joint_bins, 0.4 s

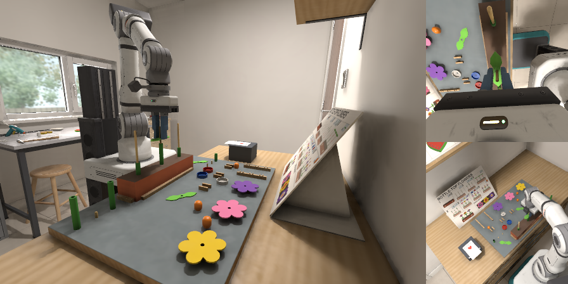R joints 31 -4 128 0 56 -120, 352 -175 170, 0 0 -100, -100 2 0, 17. Torso joints 397. Camera 748 -665 281, -39 90 -21, 91 40 2

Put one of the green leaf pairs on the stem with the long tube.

128 131 132 128 120 128 28 128
